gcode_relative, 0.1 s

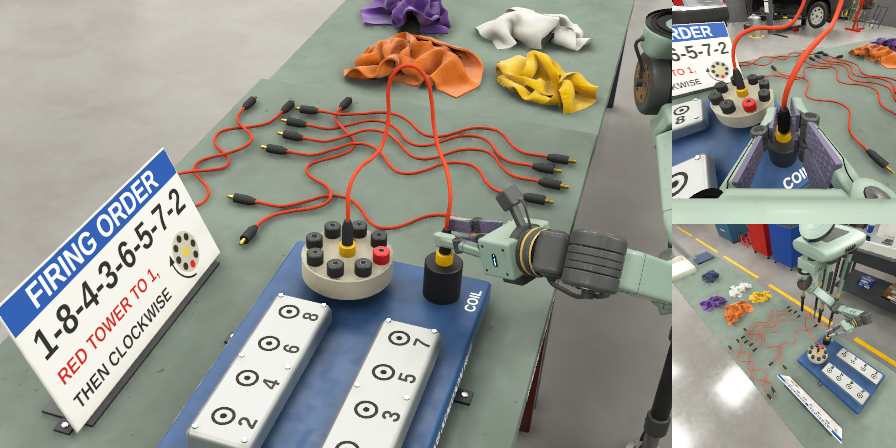R 439 501 151, 85 -39 -36, -41 -91 1, 16. Base. Camera 124 1543 911, 35 -74 -57, -90 -43 0

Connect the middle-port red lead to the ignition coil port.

G91 G1 X0.0 Y0.0 Z0.0 A0.0 B0.0 C0.0 S0.2
